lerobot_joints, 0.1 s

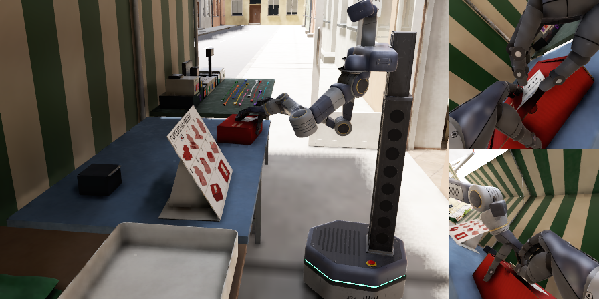R joints 21 11 -30 94 101 -49 -83, 500 28 921, 45 79 -40, 20 35 91, 18, tips 15 30 124, 22 63 125, 4 63 125, -12 63 122, -27 66 109. L joints 46 65 -96 109 9 -56 57, 557 90 867, 45 -1 -89, -84 34 -43, 96, tips 15 12 123, 21 -108 123, 4 -107 125, -12 -107 122, -28 -103 103. Torso joints 490. Base. Camera 86 2021 1398, 28 -91 -31, -96 -29 -1
{"right_j1.pos": 20.9, "right_j2.pos": 10.8, "right_j3.pos": -29.5, "right_j4.pos": 94.2, "right_j5.pos": 101.3, "right_j6.pos": -49.5, "right_j7.pos": -83.4, "right_grip.pos": 19, "right_thumb_x.pos": 15.4, "right_thumb_y.pos": 30.0, "right_thumb_z.pos": 124.2, "right_index_x.pos": 21.6, "right_index_y.pos": 62.7, "right_index_z.pos": 125.4, "right_middle_x.pos": 3.9, "right_middle_y.pos": 63.1, "right_middle_z.pos": 125.5, "right_ring_x.pos": -12.1, "right_ring_y.pos": 63.4, "right_ring_z.pos": 121.8, "right_little_x.pos": -27.5, "right_little_y.pos": 65.9, "right_little_z.pos": 109.4, "left_j1.pos": 46.0, "left_j2.pos": 64.5, "left_j3.pos": -96.1, "left_j4.pos": 108.6, "left_j5.pos": 9.4, "left_j6.pos": -56.4, "left_j7.pos": 57.0, "left_grip.pos": 100, "left_thumb_x.pos": 14.9, "left_thumb_y.pos": 12.2, "left_thumb_z.pos": 122.8, "left_index_x.pos": 21.5, "left_index_y.pos": -107.8, "left_index_z.pos": 123.3, "left_middle_x.pos": 4.1, "left_middle_y.pos": -107.0, "left_middle_z.pos": 125.3, "left_ring_x.pos": -12.3, "left_ring_y.pos": -107.4, "left_ring_z.pos": 121.6, "left_little_x.pos": -27.8, "left_little_y.pos": -103.3, "left_little_z.pos": 102.8, "t1.pos": 490.3, "forward.pos": 0.0, "left.pos": 0.0, "turn_left.pos": 0.0}

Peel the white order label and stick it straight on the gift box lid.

{"right_j1.pos": 20.9, "right_j2.pos": 10.9, "right_j3.pos": -29.5, "right_j4.pos": 94.0, "right_j5.pos": 101.4, "right_j6.pos": -49.4, "right_j7.pos": -83.4, "right_grip.pos": 19, "right_thumb_x.pos": 15.1, "right_thumb_y.pos": 30.2, "right_thumb_z.pos": 124.3, "right_index_x.pos": 21.6, "right_index_y.pos": 62.7, "right_index_z.pos": 125.4, "right_middle_x.pos": 4.0, "right_middle_y.pos": 63.2, "right_middle_z.pos": 125.5, "right_ring_x.pos": -12.1, "right_ring_y.pos": 62.7, "right_ring_z.pos": 121.8, "right_little_x.pos": -27.4, "right_little_y.pos": 66.0, "right_little_z.pos": 109.4, "left_j1.pos": 45.7, "left_j2.pos": 64.9, "left_j3.pos": -96.0, "left_j4.pos": 108.0, "left_j5.pos": 10.8, "left_j6.pos": -56.8, "left_j7.pos": 56.7, "left_grip.pos": 100, "left_thumb_x.pos": 15.0, "left_thumb_y.pos": 12.2, "left_thumb_z.pos": 122.9, "left_index_x.pos": 21.4, "left_index_y.pos": -110.2, "left_index_z.pos": 121.6, "left_middle_x.pos": 3.1, "left_middle_y.pos": -103.1, "left_middle_z.pos": 125.3, "left_ring_x.pos": -12.3, "left_ring_y.pos": -107.4, "left_ring_z.pos": 121.7, "left_little_x.pos": -28.1, "left_little_y.pos": -104.5, "left_little_z.pos": 101.8, "t1.pos": 490.0, "forward.pos": 0.2, "left.pos": 0.3, "turn_left.pos": 0.0}
